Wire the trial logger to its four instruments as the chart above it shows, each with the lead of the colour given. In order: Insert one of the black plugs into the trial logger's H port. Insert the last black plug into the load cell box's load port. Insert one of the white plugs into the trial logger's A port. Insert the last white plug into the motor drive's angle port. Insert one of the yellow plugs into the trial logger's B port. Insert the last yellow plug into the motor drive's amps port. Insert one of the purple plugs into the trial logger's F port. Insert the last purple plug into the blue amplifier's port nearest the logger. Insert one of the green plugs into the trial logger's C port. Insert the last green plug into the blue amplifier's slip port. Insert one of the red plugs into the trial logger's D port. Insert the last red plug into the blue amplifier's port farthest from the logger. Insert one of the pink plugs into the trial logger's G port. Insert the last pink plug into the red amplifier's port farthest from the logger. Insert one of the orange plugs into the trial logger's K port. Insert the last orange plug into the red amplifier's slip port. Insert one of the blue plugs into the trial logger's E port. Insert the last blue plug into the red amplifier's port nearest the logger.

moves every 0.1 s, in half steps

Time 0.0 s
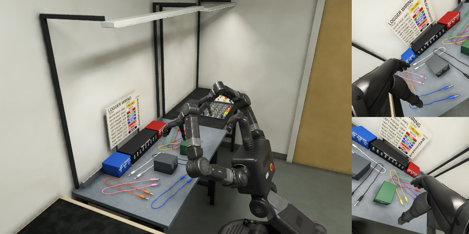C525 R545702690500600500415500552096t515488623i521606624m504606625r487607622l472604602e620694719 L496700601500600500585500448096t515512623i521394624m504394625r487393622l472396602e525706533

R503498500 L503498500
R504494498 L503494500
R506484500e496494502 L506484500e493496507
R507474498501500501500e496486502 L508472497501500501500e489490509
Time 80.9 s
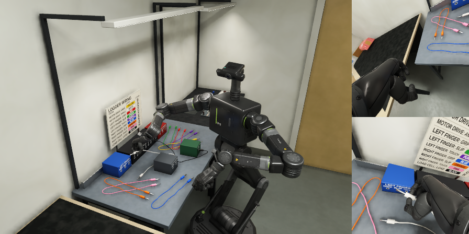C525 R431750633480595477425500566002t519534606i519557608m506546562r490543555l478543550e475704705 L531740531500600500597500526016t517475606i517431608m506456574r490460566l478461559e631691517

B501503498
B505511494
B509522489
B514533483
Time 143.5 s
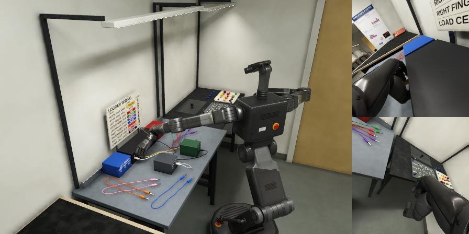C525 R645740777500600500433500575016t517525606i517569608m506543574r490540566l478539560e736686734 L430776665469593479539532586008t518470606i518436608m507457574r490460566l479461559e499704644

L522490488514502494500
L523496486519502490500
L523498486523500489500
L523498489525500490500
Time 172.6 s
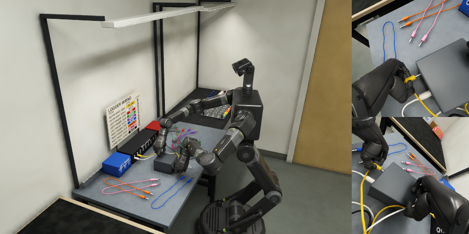C525 R472765651499600500459500409014t517526605i518566606m506544572r490541564l479539558e535706726 L499777626488590543540465585000t516463605i518441607m506455563r490457556l478458551e543716555

L471496511
L472496513
L467496513
L464496513e482496516
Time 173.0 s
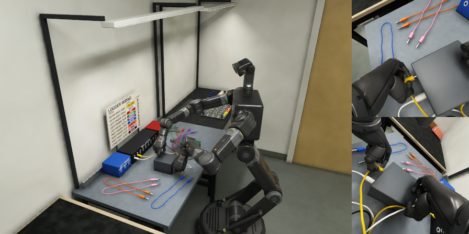C525 R472765651499600500459500409014t516526605i518566606m506544572r490541564l479539559e535706726 L497777627488590542540465585000t513463604i518441607m506455563r490457556l478458551e541717557

R501518499500498497500 L465496515t507481488i504519487e482494514
R501520499 L477496511
hold
hold
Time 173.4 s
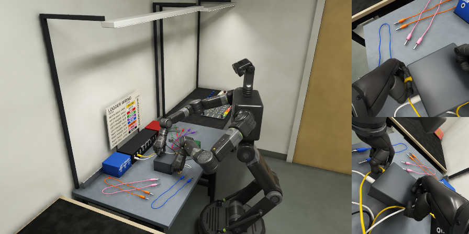C525 R472765651499600500460500409014t517527605i518566606m506544572r490541564l479539559e535706726 L494777628488590542540465585000t513463604i518440607m506455563r490457556l478458551e539716559

L493496502
L501496499
L503496497
hold
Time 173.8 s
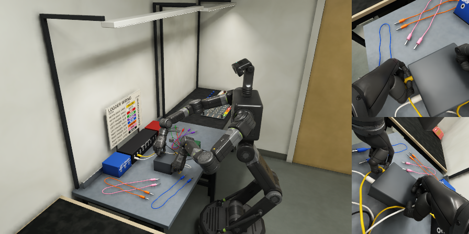C525 R472765651500600500460500408014t517526605i518566606m506544572r490541564l479539559e535706726 L494777628487589543540465585000t515463605i519440608m506455563r490457556l478458551e540716558

R501518501
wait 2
Rt500499501m500500501r500500501 Lt503490494i502511493
Rt500498501i499504501 Lt499500500i500501500
Rt500496501i499505501m500500502r500500501l500500501 Lt500501500i500499500
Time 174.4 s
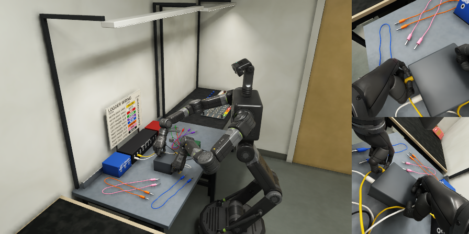C525 R472765651500600500460500408014t517526605i518566606m506544573r490541565l479539559e535706726 L494776628487590543540465585001t514464605i519440608m506455563r490457556l478458551e540716558

Ri499506502r500500501 Lt500502500i500498500
Rt500496502i499507503 Lt501502500i500498499
Rt500496503i499508503 Lt500503501i499497499
Rt500495503i498509504 Lt501506502i499496500m500501504r500502504l501502502
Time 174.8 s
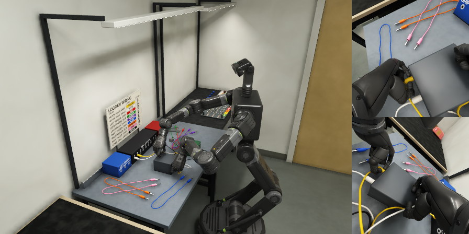C525 R472765651500600500460500408017t517524604i518568605m506544574r490541566l478539560e535706726 L494776628487589543541465585006t515467606i518437607m506455563r490457556l478458551e540716558

Ri498509504 Lt502505501m500502507r500501503l500501503
Rt500495504i498509504 Lm500502507r500502507l501502505
Rt500494504 Lm500500506l500501504
R502514504i498510504 L501496501m500500505r500500504
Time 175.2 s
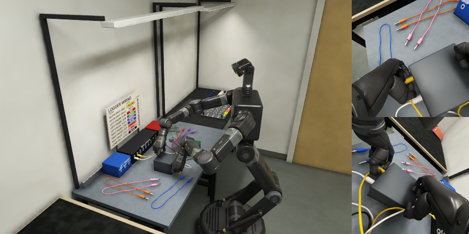C525 R472765651500600500460500408018t516524605i517570606m506544574r490541566l478539560e535706726 L494776628487590543541465585010t517471606i518435608m506457570r490459562l478460556e540716557

R503506506i498510504 L501488501r500500502l500500502
R503496506t500493503 L503474500t501501500m500500502r500500502
R503486506 L507460498l501500502
R503478503t500498500i499503501 L511446497t500504500i499497500r500500502
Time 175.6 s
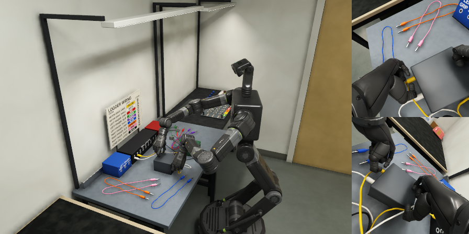C525 R472763651500600501460501408029t516517609i515579610m506544574r490541566l478539560e535705727 L495771627488590543540465585012t517472606i518434608m506457574r490459565l478460558e540714557

R503472500t500507497i501491497m500500499r500500499l501500499 L515434495500498500500
R504476501500500500500t501517494i503481493m500500497r500500497l501500497 L518432495
R503486503t500502499i500502499m500499500r500499500l501500500 L518438495i500499500
Ri499503501m500500501r500500501l500500501 L513452498e497476489
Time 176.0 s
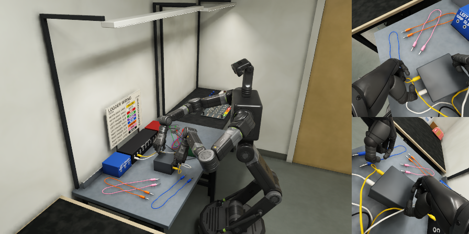C525 R472760651500600501460501408011t517529605i518566605m506544573r490540564l479539558e535704728 L498759626487589543540465585016t517475606i517431608m506457574r490459566l479460559e540710554

Rt500493502i499506502 L508466500
L506480500
hold
hold
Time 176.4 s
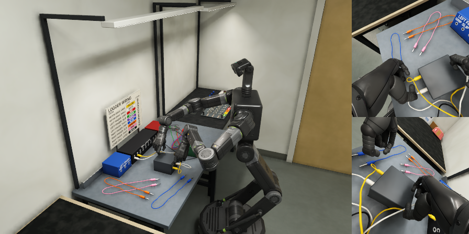C525 R472760651500600501460501408021t517522607i517572607m506544574r490540566l479539560e535703728 L499755626487589543540465585016t517475606i517431608m506457574r490459566l479460559e539707553

L501498501
hold
B500500499
B503496490
B507489473
B511482455
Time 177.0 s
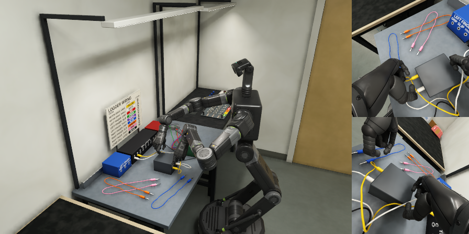C525 R471759657500600501457501410021t517522607i517572607m506544574r490540566l479539560e536703732 L497755631489589544543465583016t517475606i517431608m506457574r490459566l479460559e534707558

B513477444
B514475440
B513477444
B510482455
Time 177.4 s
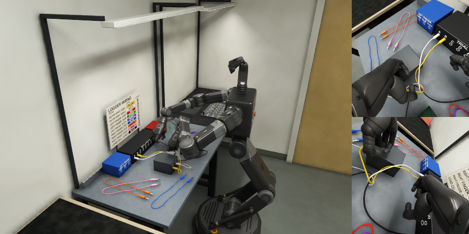C525 R468760694501600500442500419021t517522607i517572607m506544574r490540566l479539560e546704755 L489755663497590544556465575016t517475606i517431608m506457574r490459566l479460559e514708583

B506489473
hold
hold
hold
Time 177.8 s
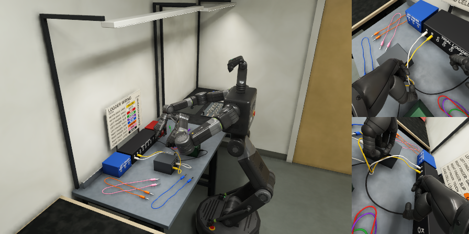C525 R469760703500600500438500421021t517522607i517572607m506544574r490540566l479539560e549703761 L489755671498590544560465572016t517475606i517431608m506457574r490459566l479460559e510707590

hold
hold
hold
hold
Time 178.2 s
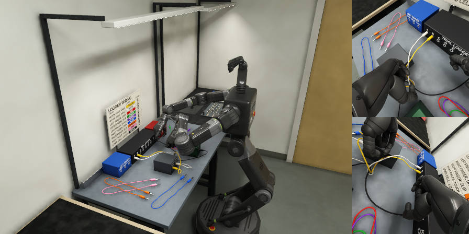C525 R469760702501600500438501421021t517522607i517572607m506544574r490540566l479539560e549704760 L488755671499590544560465572016t517475606i517431608m506457574r490459566l479460559e509708590

hold
hold
R506490511501504499500t500502500
R513484528500508497500t500505499i500495499m500500499r500500499l500500499 L503498506
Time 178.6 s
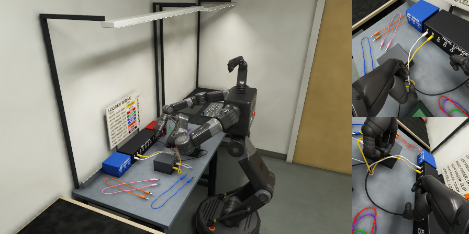C525 R469759702501600501437501422021t517522607i517572607m506544574r490540566l479539560e549703761 L489755670499589545560465572016t517475606i517431608m506457574r490459566l479460559e509707590

R521472548501512496500t500502500i500498500m499500500r499500500l501500500 L508498515499508501500
R527462565501516493500t500504499i500496499m500500499l500500499 L514496529497516503500
R535448583504522490500t501510497i501491497m500500497r500500498l500500498 L523496553496530504500
R539444594502528489500t500499500i500499500m500500501r500500501l500500501e536458573 L531498573495542506500
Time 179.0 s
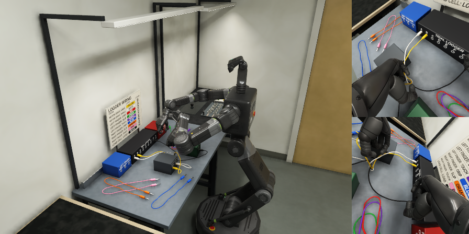C525 R474752715506600502429505430012t517528605i518566606m506544573r490540565l479539558e554699772 L491755676502590543568467566016t517475606i517431608m506457574r490459566l479460559e508709595

R544440601502530486500t500497501i499503501r500500501l500500501 L539500594495554509500
R546442604501530487500i499505502m500500502 L544500607495562512500
R553450602501528490500 L547502612496566513500e477504582
R560458600500530492500 L548504614496568513500e480498585
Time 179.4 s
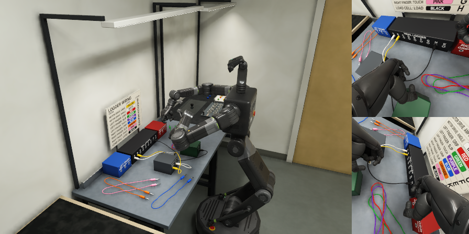C525 R482742733513599501418511444016t517525606i517569607m506544574r490540566l478539560e564691788 L498755694511592538589474538016t517475606i517431608m506457574r490459566l479460559e503711610

R570470595500530494500 L547506612499566513500e486498581
R577478594500530500500 L547510612499566513500e491500581
R584488592500530503500 L547512612502566513500e497502578
R585490590500530503500 L547512612505568512500e500500575
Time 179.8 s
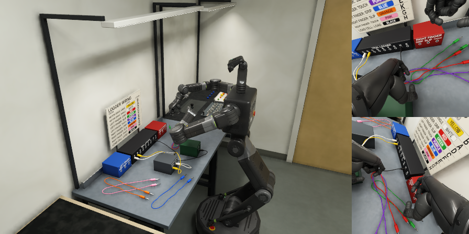C525 R499737755514599497407512465016t517525606i517569607m506544574r490540566l478539560e583688802 L509758720520594527598483488016t517475606i517431608m506457574r490459566l479460559e501710627

R585492590501530501500 L545518611506566511500e505502575
R585492590503530503500 L545526611506566511500e509504573
R585492588502530504500 L544534610509566511500e515506573
R587494589502530504500 L544542607510564509500e519508574
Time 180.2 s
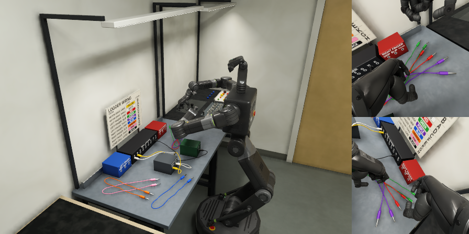C525 R516736774510599495401509486016t517525606i517569607m506544574r490540566l478539560e607686810 L518763743523595520582492443016t517475606i517431608m506457574r490459566l479460559e503711643

R588496587503530503500 L539544597510558507500
R588500585504532504500 L534538582509548505500
R591506582505534507500 L524530560507536504500
R589512577505534507500 L516518539507522504500
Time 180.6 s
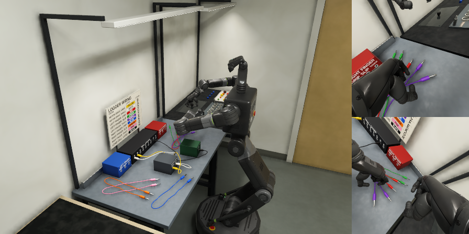C525 R534736793505600496401505509016t517525606i517569607m506544574r490540566l478539560e632684811 L525772760526595516557498418016t517475606i517431608m506457574r490459566l479460559e507712656

R581514568506532505500 L507508517504512501500
R568514556507528504500
R549510539507520504500
R531506525503514503500
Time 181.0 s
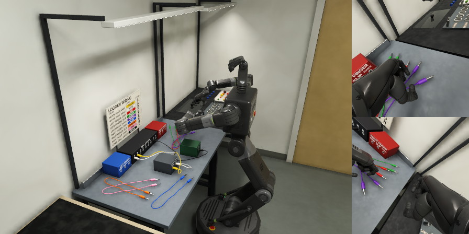C525 R548739805500600500404501529016t517525606i517569607m506544574r490540566l478539560e648681808 L526773762526595516553500415016t517475606i517431608m506457574r490459566l479460559e508712658

R515502511501508501500
hold
hold
hold
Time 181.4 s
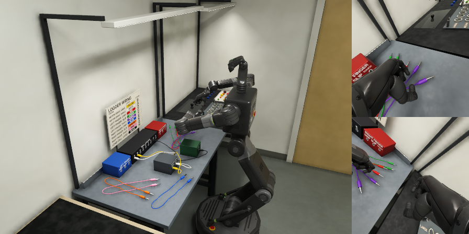C525 R549740807500600500405500532016t517525606i517569607m506544574r490540566l478539560e650681807 L526773763526595516553500415016t517475606i517431608m506457574r490459566l479460559e508713658

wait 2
R498496496 L500498497
hold
R500498494
L500498497
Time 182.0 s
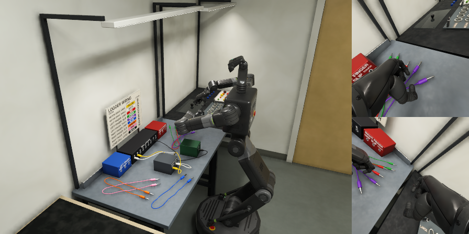C525 R549740806500600500405500532016t517525606i517569607m506544574r490540566l478539560e650681807 L526773762526595516553500415016t517475606i517431608m506457574r490459566l479460559e508713657

R500498497
hold
L503500497
L507506501
L514514505
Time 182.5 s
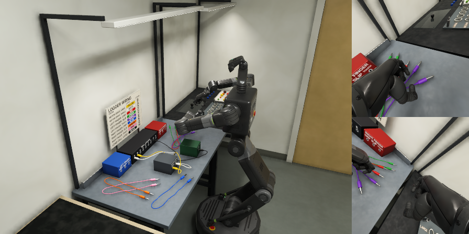C525 R549740806500600500405500532016t517525606i517569607m506544574r490540566l478539560e650681807 L526774762526595516553500415016t517475606i517431608m506457574r490459566l479460559e508713658

L523522513
L526530513e520516523
L526532513
L517534508
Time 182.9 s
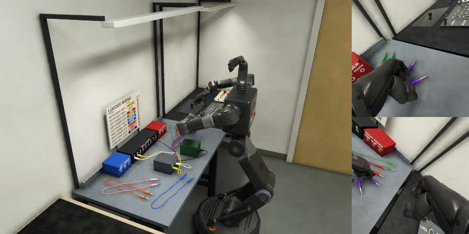C525 R549740806500600500405500532016t517525606i517569607m506544574r490540566l478539560e650681807 L531780765526595516553500415016t517475606i517431608m506457574r490459566l479460559e512716661

L510530504
L503524500t500498500
L501516499t500496499i500504499r500500499
L500510497t500499500i500501500r500501500
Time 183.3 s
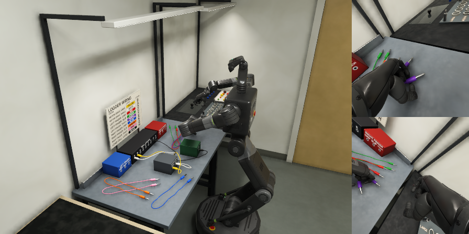C525 R549740806500600500405500532016t517525606i517569607m506544574r490540566l478539560e650681807 L532785766526595516553500415016t517475606i517431608m506457574r490459566l479460559e514720662

Lt500498499i500503499
Lt501492497i501508497m500500498r500500498l500500498
Lt501487495i502513494m500500497r500500497
Lt502483493i503515492m500500497r500500497l501500497
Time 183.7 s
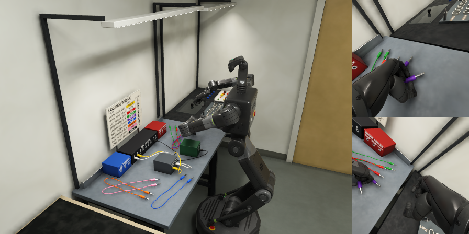C525 R549740806500600500405500532016t517525606i517569607m506544574r490540566l478539560e650681807 L532786766526595516553500415003t518466603i519440605m506457572r490460564l479460558e515720662

Lt502481491i503516491m500500497r500500497
Lt502482492m500500497r500500497l501499498
Lt502482490i503518490m500500497r500500497l500500498
Lt502482489i503520488m500500497r500500497l500500498
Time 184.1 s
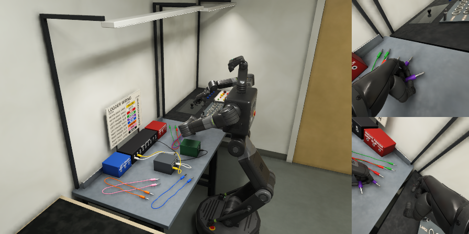C525 R549740806500600500405500532016t517525606i517569607m506544574r490540566l478539560e650681807 L532786766526595516553500415000t518463605i519440606m506457568r490460561l479460555e515720662

Lt503481488i504521487m500500497l500500498
Lm500500497r500499497l500499498
hold
Lt503481487i505521486m500499498l500499498
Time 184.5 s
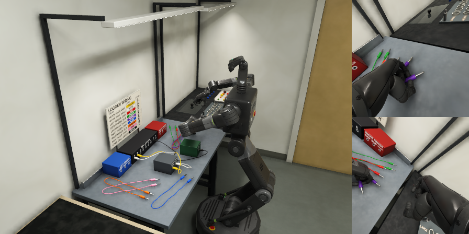C525 R549740806500600500405500532016t517525606i517569607m506544574r490540566l478539560e650681807 L532785766526595516553500415000t518463605i518440607m506457565r490459558l478459552e515720662

L501498499
L501492499m500499498r500499499l500499499
L500480497
L497462494501498499500
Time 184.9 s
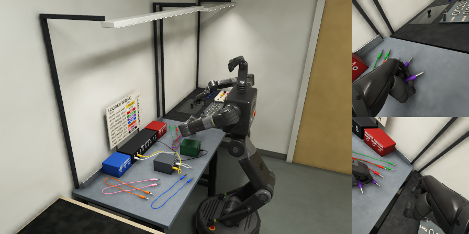C525 R549740806500600500405500532016t517525606i517569607m506544574r490540566l478539560e650681807 L533784766526595516553500415000t518463605i518440607m506455563r490459557l478458551e514719662

L494444492503496497500i505521485r500498499e480474490
L491422486504492496500e472466483
L486402479504488493500e467460473
L482386473507484490500e466458466
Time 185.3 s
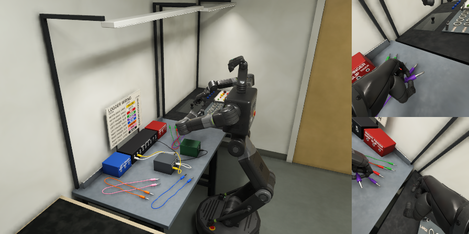C525 R549740806500600500405500532016t517525606i517569607m506544574r490540566l478539560e650681807 L531769764528594520558500418000t518463605i518440607m506455562r490457556l478458551e509713658

L480376468508482488500e465456461
L478374467511482488500e468456463
L478372467511480488500e471454463
L478372467511480488500e474452466
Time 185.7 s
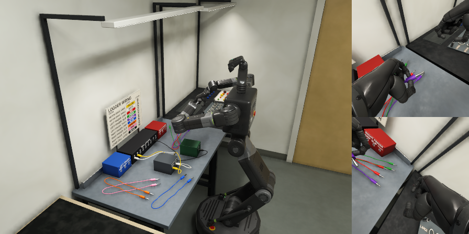C525 R549740806500600500405500532016t517525606i517569607m506544574r490540566l478539560e650681807 L527747759531590529567501425000t518463605i518440607m506455562r490457556l478458551e502705650

L477372466511480488500e478452467
L477374466511480488500e481454470
L475372464511478488500e483452468
L477374463512478489500e486450474
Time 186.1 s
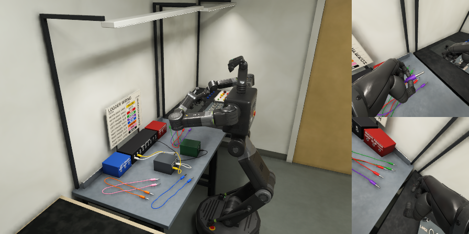C525 R549740806500600500405500532016t517525606i517569607m506544574r490540566l478539560e650681807 L522718752533584542578500438000t518463605i518440607m506455562r490457556l478458551e498695643

L477374463514478491500e489448477
L477374463514478491500e490448475
L475376464514478491500e493444478
L475376464514478491500
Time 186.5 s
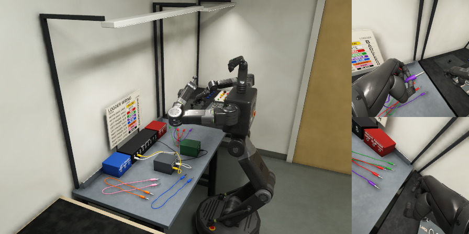C525 R549740806500600500405500532016t517525606i517569607m506544574r490540566l478539560e650681807 L517693745531577555587500451000t518463605i518440607m506455562r490457556l478458551e496684637

L475374462515478492500
L475376462517478493500
L474376460517478493500
L474376460517476493500e505438486
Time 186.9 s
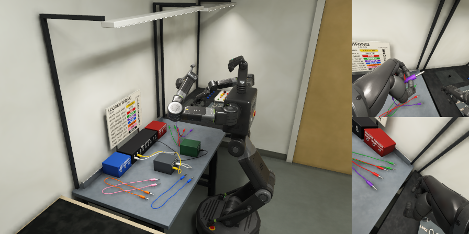C525 R549740806500600500405500532016t517525606i517569607m506544574r490540566l478539560e650681807 L511667738525569568594500466000t518463605i518441607m506455562r490457556l478458551e496674633

L474378460517476493500e508436485
L477380463517478496500
L481386470514482496500
L488390478510486498500
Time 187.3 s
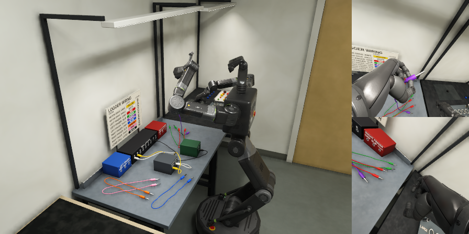C525 R549740806500600500405500532016t517525606i517569607m506544574r490540566l478539560e650681807 L506643732516560579598500481000t518463605i518441607m506455562r490457556l478458551e497662631

L492400485506490500500
L495406490
L498410496
L500410497e525442517
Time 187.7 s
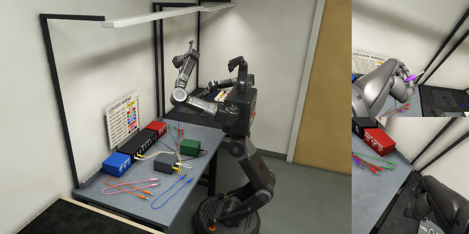C525 R549740806500600500405500532016t517525606i517569607m506544574r490540566l478539560e650681807 L505625730513558581599500485000t518463605i518441607m506455562r490457556l478458551e501650635

L500414497e528442517
L501424496t502481488i505521484e526450516
L501438496e523462516
L500454497e519472509
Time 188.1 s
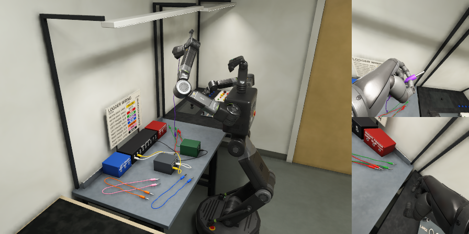C525 R549740806500600500405500532016t517525606i517569607m506544574r490540566l478539560e650681807 L505609730513558580599500485000t518463605i518441607m506455562r490457556l478458551e507639638

L500472497e512484508
Le504494504
hold
R500498497 L498498496
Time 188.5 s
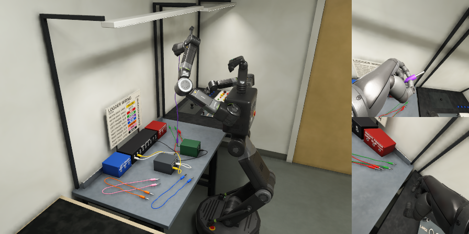C525 R549740806500600500405500532016t517525606i517569607m506544574r490540566l478539560e650681807 L505604730513558581599500485000t518463605i518441607m506455562r490457556l478458551e508637639

hold
L500498497
hold
hold
